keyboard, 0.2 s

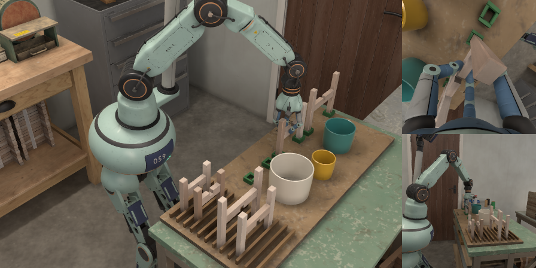R 303 995 1340, -1 100 -5, -75 2 67, 9, tips 0 -20 145, 6 6 142, -7 6 142. Base. Camera 1118, 0 61 80, 100 1 0

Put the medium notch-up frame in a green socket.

> x7 thumb 0 -28 16 index 1 18 7 middle -2 18 7
